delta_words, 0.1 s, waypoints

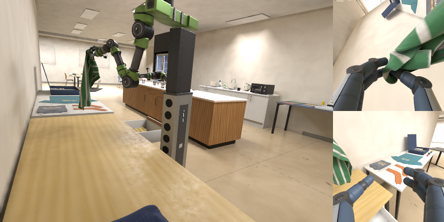R -292 68 1923, -96 14 26, 25 -8 97, 59, tips 0 -38 145, 12 38 146, -12 37 146. L -658 -121 1625, -85 0 53, -30 82 -49, 0, tips 0 6 141, 12 -9 145, -12 -9 144. Base. Camera 1309, 2 21 98, 100 -7 0

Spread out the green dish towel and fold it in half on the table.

R right 1 tipaway 0 close 1t500500500i500499500m500500500 L right 1 up 1 tipaway 0t500482490i500517493m500516492 B484501529
